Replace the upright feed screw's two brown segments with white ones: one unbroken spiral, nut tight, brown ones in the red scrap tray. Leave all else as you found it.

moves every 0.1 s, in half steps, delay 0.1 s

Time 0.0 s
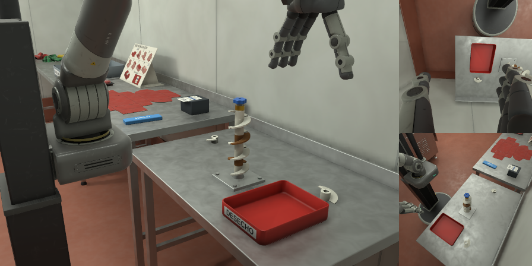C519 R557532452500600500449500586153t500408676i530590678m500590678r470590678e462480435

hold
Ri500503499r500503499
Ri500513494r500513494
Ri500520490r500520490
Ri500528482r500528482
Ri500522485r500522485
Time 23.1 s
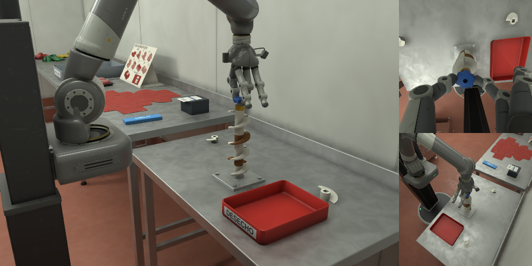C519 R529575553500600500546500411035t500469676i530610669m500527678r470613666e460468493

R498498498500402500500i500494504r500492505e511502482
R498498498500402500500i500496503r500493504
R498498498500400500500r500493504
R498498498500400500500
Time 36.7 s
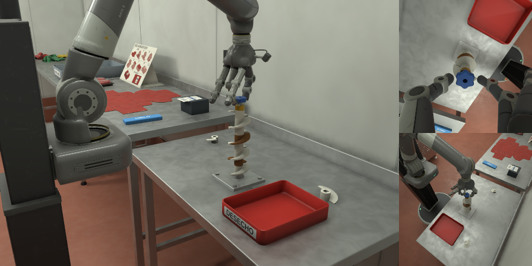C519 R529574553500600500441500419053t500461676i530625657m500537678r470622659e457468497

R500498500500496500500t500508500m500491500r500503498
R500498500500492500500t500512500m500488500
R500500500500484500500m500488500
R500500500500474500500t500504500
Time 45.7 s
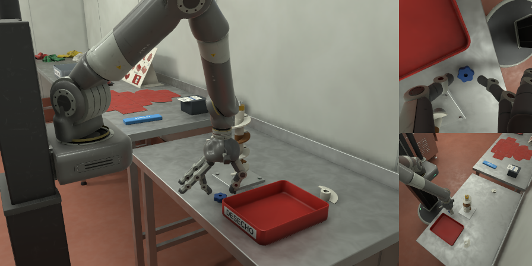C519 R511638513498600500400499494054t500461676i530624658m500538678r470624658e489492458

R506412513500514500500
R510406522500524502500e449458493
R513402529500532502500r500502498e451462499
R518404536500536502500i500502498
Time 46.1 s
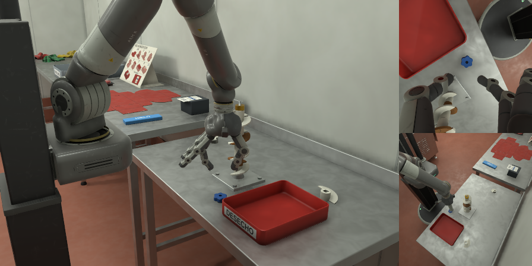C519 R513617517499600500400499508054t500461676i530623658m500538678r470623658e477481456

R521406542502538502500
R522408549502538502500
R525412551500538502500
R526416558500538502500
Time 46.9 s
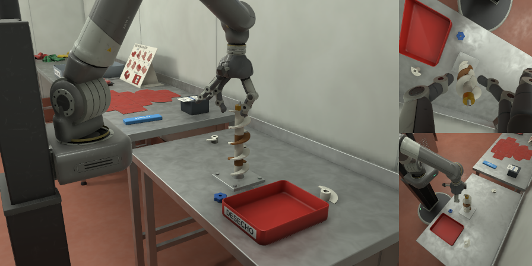C519 R523578540497600502421496562054t500461676i530623659m500538678r470623659e466471468

R525450553500528500500
R519476540500522500500
R515506529502516500500
R509536516502508500500
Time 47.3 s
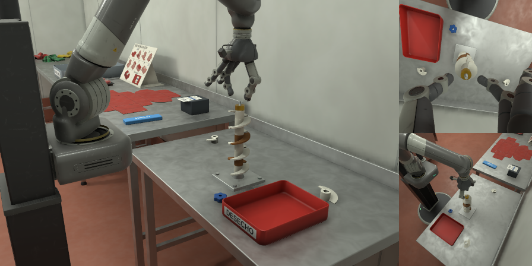C519 R528570551497600503435496576054t500461676i530623659m500538678r470623659e470473476

R503550507e527518499
R500544502e521514496
R500528500500500498500e511508498
R498514498
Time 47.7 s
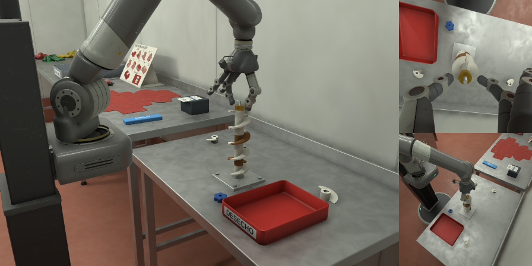C519 R529579553497600503437496578054t500461676i530623659m500538678r470623659e475476476

hold
hold
R500498500
hold
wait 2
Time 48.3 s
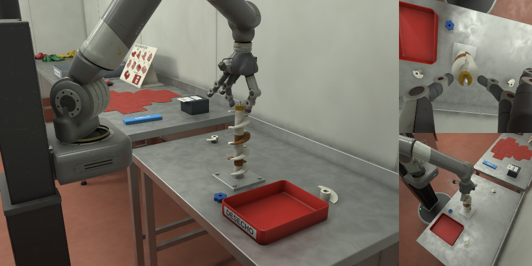C519 R529580553498600503437496578054t500461676i530623659m500538678r470623659e476477476

R500496502500502500500
hold
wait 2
Rt500505500i500502498m500495500r500502498
Rt500512500m500488500
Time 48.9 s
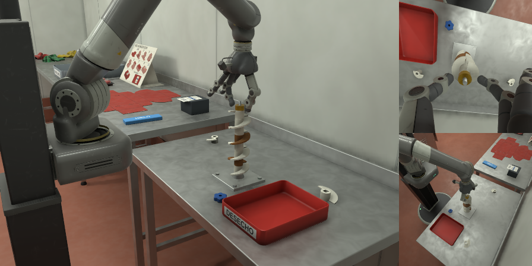C519 R529580553498600503438496578054t500461676i530623659m500538678r470623659e475476476

Rm500488500
Rt500512500m500488500
Rt500512500m500488500
Rt500505500m500496500
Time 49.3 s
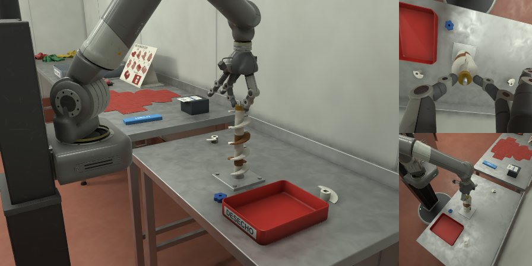C519 R529580553498600503438496578032t500471676i530622659m500526678r470622660e475477476

Rt500505498i500501499m500491497r500501499
Rt500510495i500497502m500483492r500497502
R500498502t500514494i500493506m500477490r500493505
R500488500i500492506m500479491r500492506
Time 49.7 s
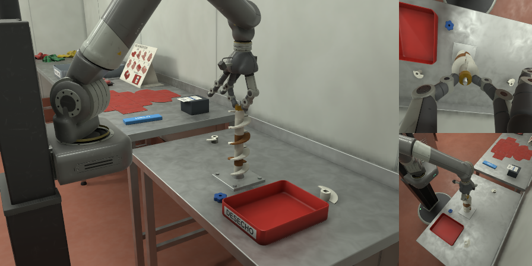C519 R529580553498600503438496578026t500474676i530620661m500523678r470620661e475477476

R500476500t500516495i500494504m500478492r500495504
R500460500i500495504r500498501
R500452500i500493504
R500460500t500515495i500493505m500477491r500499500
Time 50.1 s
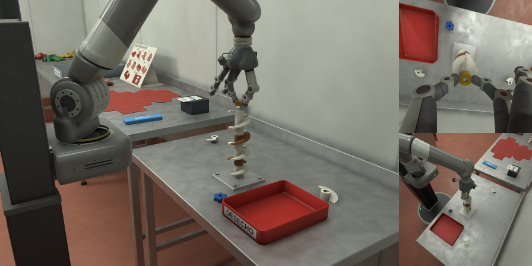C519 R529575553498600503438496578024t500475675i530611668m500522678r470609670e473475476

R500474500t500514495i500495503r500495503
Ri500496502r500493504
R500498500i500501499r500493504
hold
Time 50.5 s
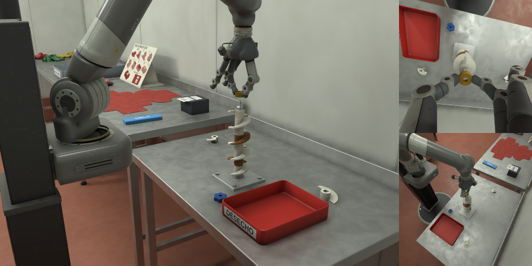C519 R529569553498600503438496578024t500475675i530602674m500523678r470605672e471473476

Rr500496502
R502498500
R511500498500502500500
R525502495500504500500r500497501
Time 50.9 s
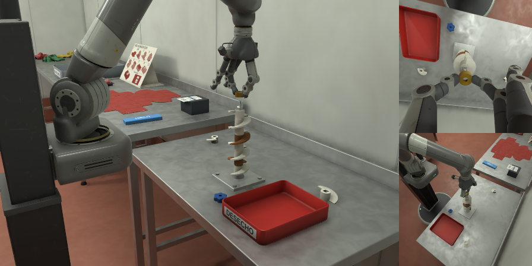C519 R529568553498600503438496578024t500475675i530602674m500523678r470600674e471474477

R551506489500508500500
R570514486500514500500
R582530485502518500500r500497501
R586548483502520500500
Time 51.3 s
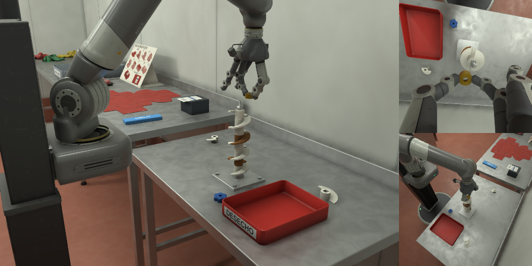C519 R539570551498600503443496582024t500475675i530602674m500523678r470597676e477478477

R578566484500520498500
R565580488500520498500
R550588491500518498500e549550501
R542596492500518498500e545550500
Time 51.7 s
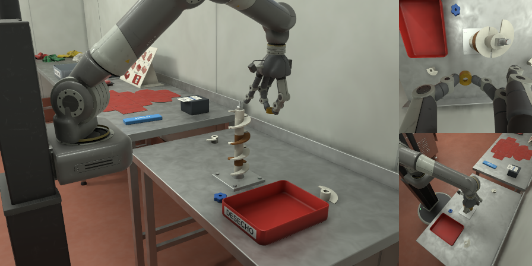C519 R557584548497600504457495590024t500475675i530602674m500523678r470594676e489488479

R538598493501518496500e540550503
R536598494501516496500
R534598494500516498500
R534598492500518498500
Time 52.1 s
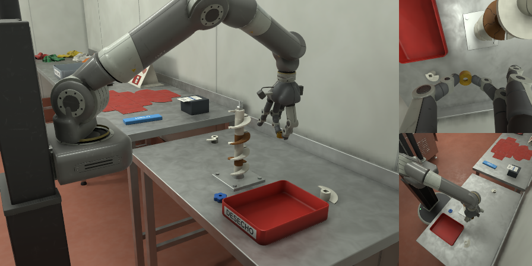C519 R566606546499600504469496595024t500475675i530602674m500523678r470594676e499501480

R534598494502516498500
R529596495502514498500
R521590496500510498500
R514582499501508496500
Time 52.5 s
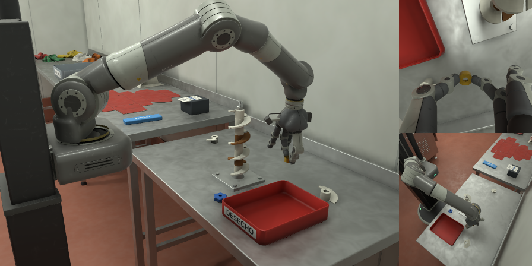C519 R573628545499600505481495598024t500475675i530602674m500523678r470594676e507514484

R506568499e516540501
R502552500e513534498
R500534500
R500518500
